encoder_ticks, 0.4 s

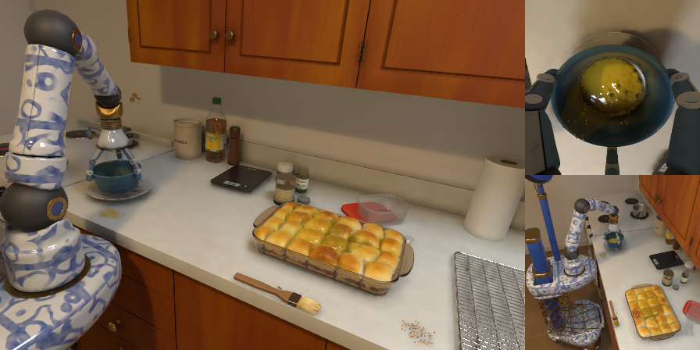R joints -13 15 19 111 -6 55 55, 413 202 71, 1 0 -100, 95 -33 1, 142, tips 0 -83 144, 71 40 144, -71 40 144. Torso joints 511. Camera -255 -658 486, 83 41 -37, 46 -88 7
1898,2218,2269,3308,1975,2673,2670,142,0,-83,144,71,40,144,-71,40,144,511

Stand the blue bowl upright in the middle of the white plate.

1896,2226,2267,3319,1970,2653,2674,133,0,-41,151,42,12,150,-45,14,150,511
